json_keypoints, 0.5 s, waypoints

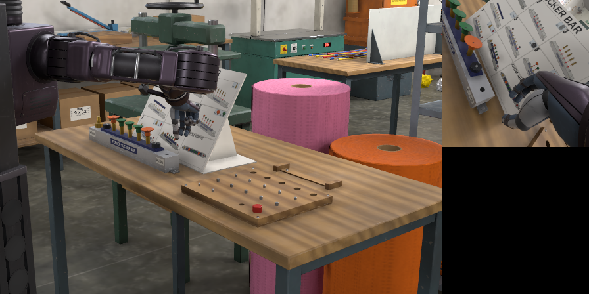R 382 -256 116, -1 3 -100, 99 12 -1, 30, tips 13 18 105, 20 61 105, 5 60 106, -8 34 55, -17 33 50. Base. Camera -1039 -1154 550, 85 46 -27, 48 -88 0
{"arm": {"points": [383.6, -260.1, 236.3, 357.7, -259.2, 116.5, 407.1, -253.1, 116.2], "thumb": [12.5, 18.1, 104.6], "index": [20.1, 60.5, 105.3], "middle": [5.3, 60.5, 105.6], "ring": [-8.1, 34.1, 55.3], "little": [-17.5, 33.1, 49.8]}, "base": [0.0, 0.0, 0.000]}

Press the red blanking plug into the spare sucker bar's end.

{"arm": {"points": [279.0, -432.5, 225.4, 253.5, -431.5, 105.5, 303.3, -431.9, 105.3], "thumb": [13.1, 19.0, 104.6], "index": [20.0, 60.1, 105.3], "ring": [-8.1, 34.1, 55.4], "little": [-17.3, 33.1, 49.8]}, "base": [0.1, 0.1, 0.000]}
